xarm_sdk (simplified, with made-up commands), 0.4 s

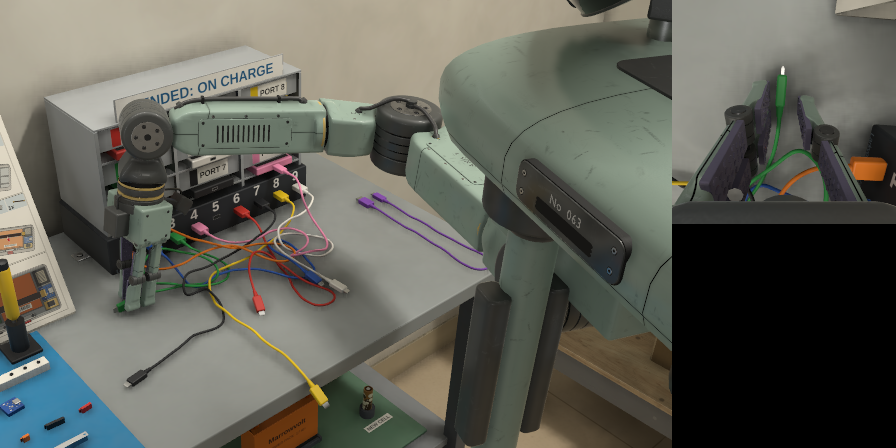R 621 428 23, -10 18 -98, 89 45 -1, 23. Base. Camera -392 490 737, 80 -29 -52, -33 -94 2
arm.set_servo_cartesian([621.1, 427.7, 22.5, -179.6, -11.6, 116.6])
arm.set_gripper_position(163)
base.move(0.0, 0.0, 0.0)

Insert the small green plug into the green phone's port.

arm.set_servo_cartesian([618.2, 427.8, 22.3, -181.6, -10.4, 113.2])
